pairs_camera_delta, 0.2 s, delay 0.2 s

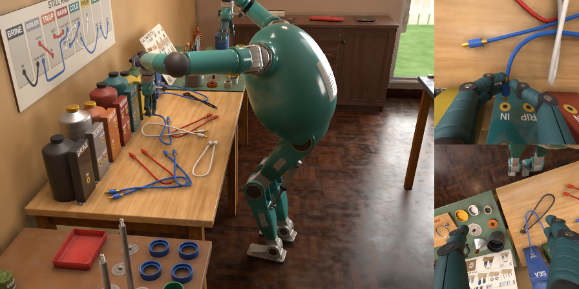R 52 -534 2196, 1 89 45, -37 43 -82, 126, tips 0 -75 146, 12 74 147, -12 74 147. L -296 -142 1950, 0 89 45, -14 45 -88, 7, tips 0 12 144, 12 -10 146, -12 -13 146. Base. Camera 821, -2 -89 -45

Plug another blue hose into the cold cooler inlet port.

R: position x=+0 y=+0 z=+0 | L: position x=-18 y=-2 z=+2 rotation rx=+0.1 ry=-0.4 rz=-0.4 grip=-7 thumb thumb_x=+0 thumb_y=-22 thumb_z=-12 index index_x=+0 index_y=+18 index_z=-9 middle middle_x=+0 middle_y=+19 middle_z=-8
